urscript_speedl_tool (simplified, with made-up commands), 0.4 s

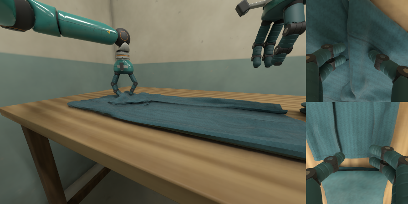R 273 -34 260, 0 100 0, 41 0 91, 40, tips 0 -29 146, 12 28 147, -12 28 147. L -135 85 501, -1 100 0, 100 1 5, 38, tips 0 28 146, 12 -27 147, -12 -27 147. Base. Head 34 15. Camera 114, 0 26 97, 100 0 0

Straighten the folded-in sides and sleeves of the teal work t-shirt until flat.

right: speedl(in_tool([0.000, 0.000, 0.000, 0.00, 0.00, 0.00]), a=5)
right: rq_move(172)
right: set_thumb([0.000, 0.000, 0.000])
right: set_index([0.000, 0.000, 0.000])
right: set_middle([0.000, 0.000, 0.000])
left: speedl(in_tool([0.000, 0.000, 0.000, 0.00, 0.00, 0.00]), a=5)
left: rq_move(217)
left: set_thumb([0.000, -0.014, 0.000])
left: set_index([0.000, 0.011, 0.000])
left: set_middle([0.000, 0.013, 0.000])
set_base([0.000, 0.000, 0.000])
set_head([0.00, 0.00])
